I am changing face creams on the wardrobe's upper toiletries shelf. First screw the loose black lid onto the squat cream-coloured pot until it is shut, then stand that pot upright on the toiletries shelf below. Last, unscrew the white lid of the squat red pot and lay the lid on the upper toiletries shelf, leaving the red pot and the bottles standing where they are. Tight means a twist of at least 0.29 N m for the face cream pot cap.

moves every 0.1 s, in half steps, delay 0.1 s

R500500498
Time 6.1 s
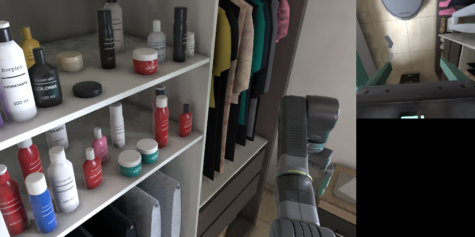C529 R588643413500600500423500563110e553609331

R500496498
R500488498e500488500
R500476500e500474500
R500466498e500462500
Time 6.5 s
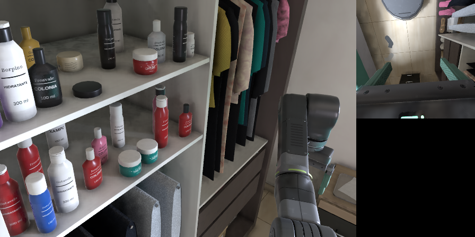C529 R588641413500600500423500563110e553609331

R500456498e500460500
R500446498e501460504
R500448498e501460504
R500456498e500460502
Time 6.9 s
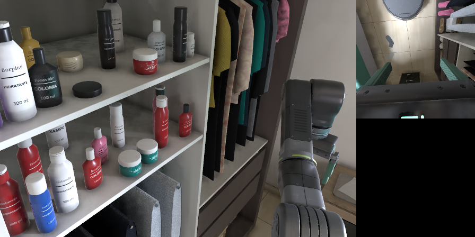C529 R588630413500600500423500563110e553598332

R502462498e500460500
R502462498e500460500
R500458498e500460500
R500460498e500460500
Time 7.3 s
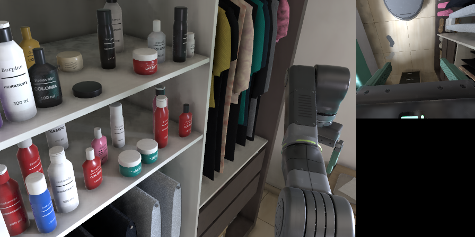C529 R588622412500600500423500563110e553591332

R500460500e500460500
R500458498e500460500
R500460498e500460498
R500462498e500460498
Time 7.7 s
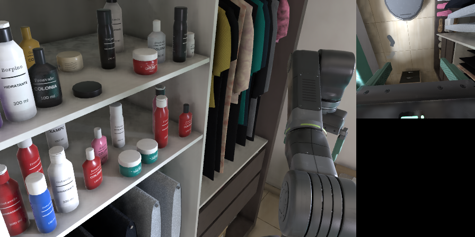C529 R588613413500600500423500563110e553583332

R500460498e500460500
R500458498e500460500
R500460498e500460500
R500462498e500460500
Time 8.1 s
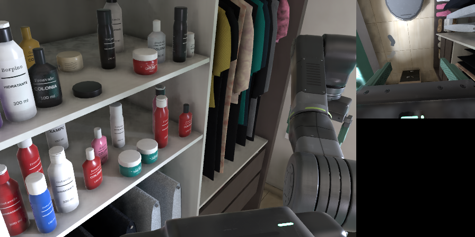C529 R588604413500600500423500563110e553574332

R500462498e500460500
R502468498e500460498
R502480498e499468496
R500490498e500484498
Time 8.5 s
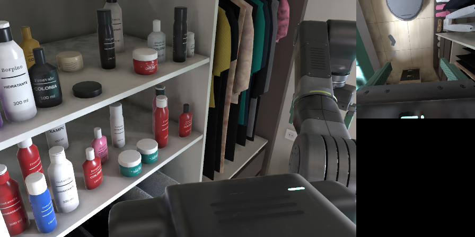C529 R588597413500600500423500563110e553565331

hold
hold
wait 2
R486486500507494495474
R466474505515484490500
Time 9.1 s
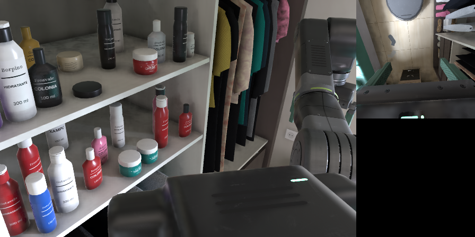C529 R588597413500600500422500563110e552563330

R438460507517472489500
R421452512515464492500
R411450513513460494500
R409452514513458494500
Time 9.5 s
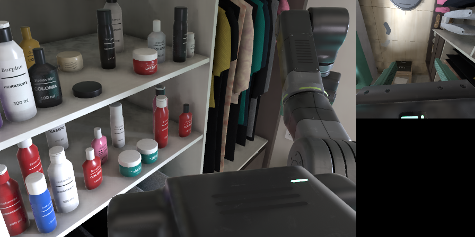C529 R574588415506599513410500544084e549562324

R409452514514458496500
R409452514512458498500
R407454514512458500500
R407456514512458502500
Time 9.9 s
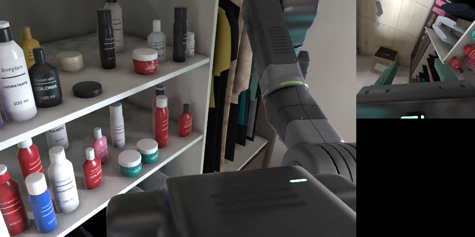C529 R556579418505597523402501517084e548562322

R409454512512458502500
R408454510514458502500
R406456510515460504500
R408456508515460506500
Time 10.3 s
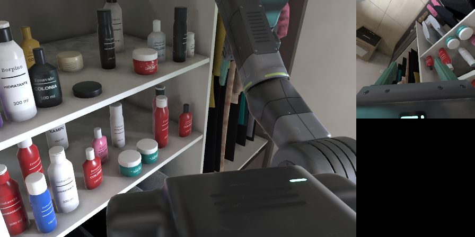C529 R536569421496595532401501486084e546562325

R408456508517460508500
R408456506520462509500
R408458504518462511500
R407460502518464511500
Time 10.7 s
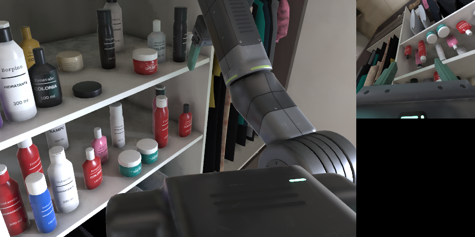C529 R515559423481589541409500458084e543563328

R405462500518464513500
R407464498517466516500
R413468497514468514500
R420472496514472512500
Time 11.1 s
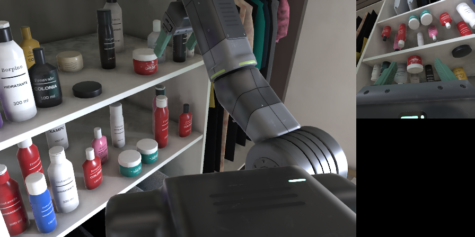C529 R494551423462581544424500435084e539564331

R437478497510478511500
R455484497505484509500
R480492499503492506500
R496496499
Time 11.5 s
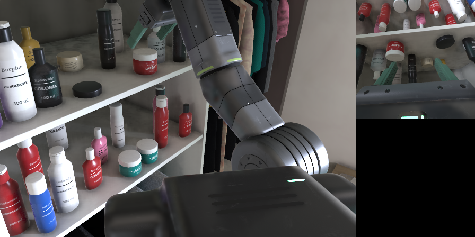C529 R479546423449575542436500423084e535565334

hold
hold
hold
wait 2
R506498497
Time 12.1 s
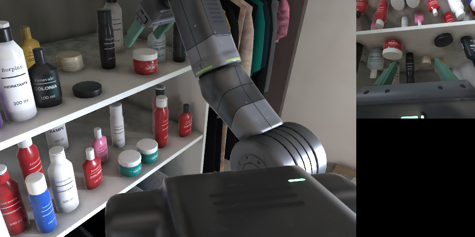C529 R478546423448574542437500422084e535565335

hold
hold
hold
R480506501503502504496
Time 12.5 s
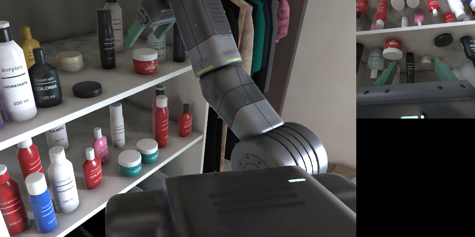C529 R478546423448574542437500422084e535565334

R452516505507506509500
R425524511512508512500
R409528516515510516500
R403530525515510516500
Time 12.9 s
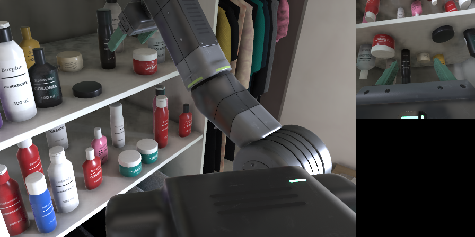C529 R466550425445568549433500425080e535564331

R403532531512510514500
R405534539510508511500
R408534544507508507500
R420532548505508505500
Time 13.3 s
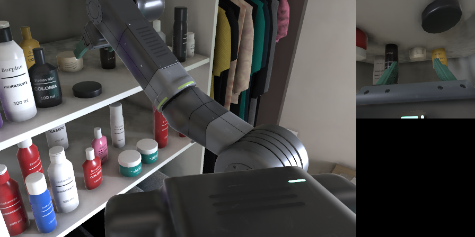C529 R442558434444559559428500431080e526566335

R435528550505506503500
R456520543
R471514533500502502500
R488506516
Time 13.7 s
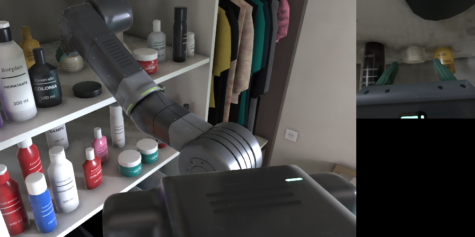C529 R431563443445557561426500433080e517570342

R499500504
hold
hold
R492504513
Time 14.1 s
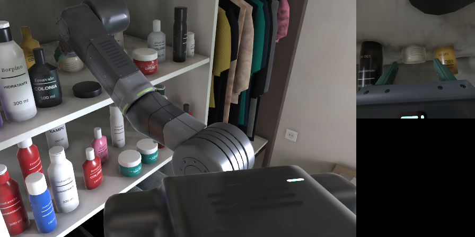C529 R430564444445557561425500433080e514572344

R483508525500502500500
R480514529
R483512525
R491506518502500502500
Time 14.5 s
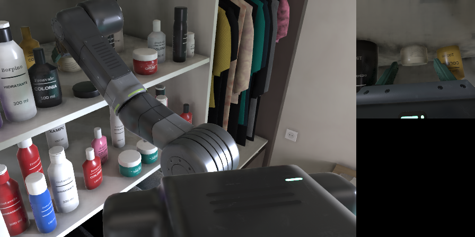C529 R425566450446557562425500434080e508576350

R494506513
R494506511
R492506511
hold
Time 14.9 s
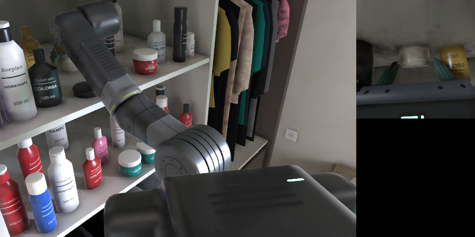C529 R423568453445556562425500434080e506578352

hold
hold
R504500499
R502500500500498500460
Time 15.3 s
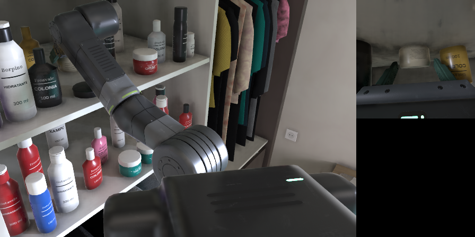C529 R423568453445556562425500434080e506578352

R502500500500498500460
R504498499500500500460
hold
R504498499500500500490
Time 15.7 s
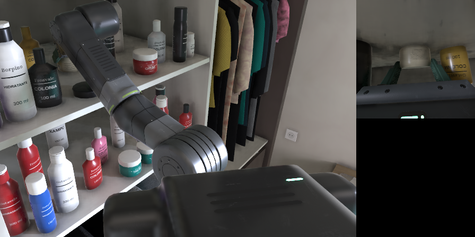C529 R423568453445556562425500434066e506578353

R504498497500500502490
R505496495500500502490
R515488482500500500500
R531478465
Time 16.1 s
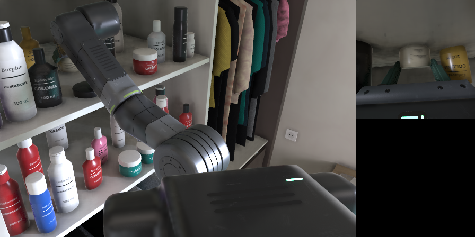C529 R423568453445556562425500433065e506578352

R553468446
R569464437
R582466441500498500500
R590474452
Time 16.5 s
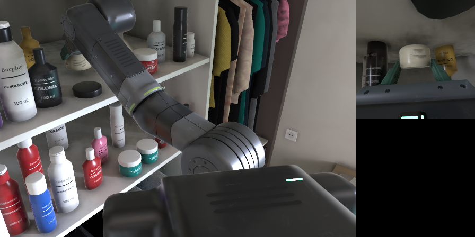C529 R437561440444556562426500433065e522568338

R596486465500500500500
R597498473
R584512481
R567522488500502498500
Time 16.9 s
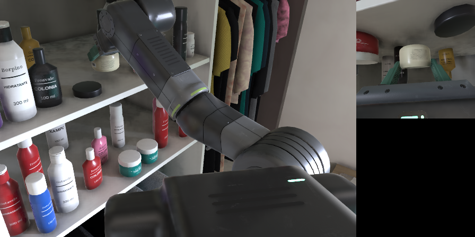C529 R457560434444555562426500433065e538563327

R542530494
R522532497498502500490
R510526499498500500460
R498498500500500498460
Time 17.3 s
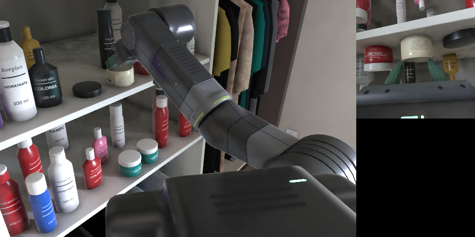C529 R463564432444554563425499434055e542562323

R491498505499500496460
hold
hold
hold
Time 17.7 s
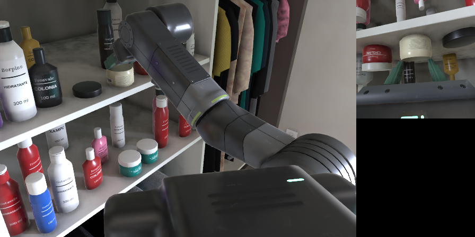C529 R462564433445555562425500434055e542563323

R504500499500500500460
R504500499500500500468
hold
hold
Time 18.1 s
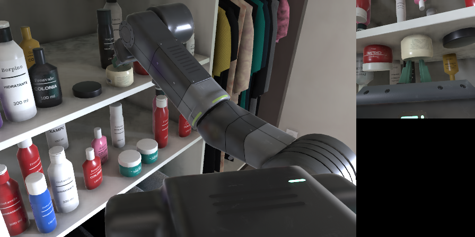C529 R462564433445555562425500434008e542563323

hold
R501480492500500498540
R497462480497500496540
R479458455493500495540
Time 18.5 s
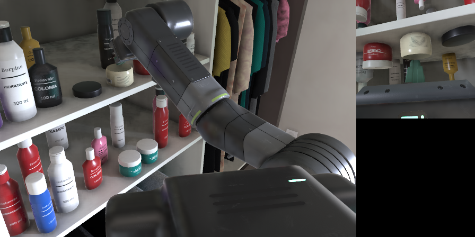C529 R462561432445556562425501434000e541563323

R462470435489502492540
R453496432488502490540
R455520442488502490530
R466528461491502493500
